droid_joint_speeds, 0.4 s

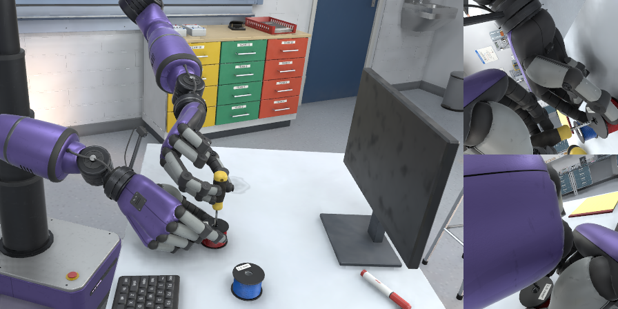R joints 4 7 -6 77 -45 -17 120, 859 -364 40, 73 43 -53, 55 -83 10, 33, tips 26 41 217, 26 123 219, 11 79 109, -18 75 98, -39 73 89. L joints 50 -12 -78 37 -36 14 6, 860 -366 160, 82 -42 -39, 45 89 -2, 25, tips 26 -53 217, 42 -105 220, 11 -104 219, -18 -75 98, -39 -74 89. Torso joints 703. Camera 1075 -1304 722, -18 88 -44, 97 23 8

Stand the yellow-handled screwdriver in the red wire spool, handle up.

[0.00, 0.00, 0.00, -0.01, 0.00, 0.00, 0.00, 0.89, 0.000, 0.000, 0.000, 0.000, 0.000, 0.000, 0.000, 0.000, 0.000, 0.000, 0.000, 0.000, 0.000, 0.000, 0.000, 0.02, -0.01, -0.06, -0.05, 0.22, 0.01, -0.16, 0.94, 0.000, 0.000, 0.000, 0.000, 0.000, 0.000, 0.000, 0.000, 0.000, 0.000, 0.000, 0.000, 0.000, 0.000, 0.000, 0.000]
